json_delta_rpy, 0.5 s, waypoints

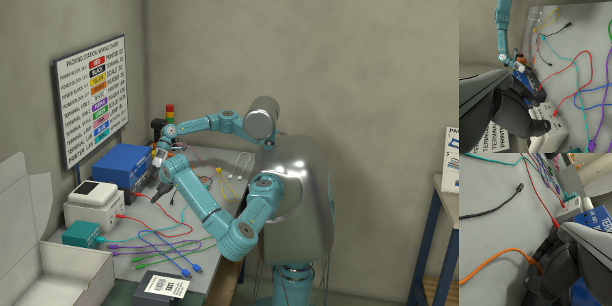R 655 -138 27, 25 0 -97, -1 100 0, 1, tips 17 34 107, 18 56 109, 7 44 65. L 476 332 213, 58 0 -82, -1 100 -1, 17, tips 15 -25 125, 15 -69 126, 6 -43 74. Base. Camera -11 1639 974, 17 -90 -40, -98 -20 4

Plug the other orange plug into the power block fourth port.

{"right": {"position": {"x": 7.4, "y": -0.2, "z": -1.1}, "rotation": {"roll": 0.0, "pitch": -0.2, "yaw": -0.4}, "grip": 0.00, "thumb": {"thumb_x": 0.2, "thumb_y": 4.0, "thumb_z": -2.0}, "index": {"index_x": 1.0, "index_y": -5.2, "index_z": -3.1}, "middle": {"middle_x": 0.0, "middle_y": 0.0, "middle_z": 0.2}}, "left": {"position": {"x": 0.3, "y": 0.0, "z": -0.4}, "thumb": {"thumb_x": -0.2, "thumb_y": -0.1, "thumb_z": 0.0}, "index": {"index_x": -0.2, "index_y": 0.3, "index_z": 0.0}, "middle": {"middle_x": -0.1, "middle_y": -0.1, "middle_z": 0.0}}}
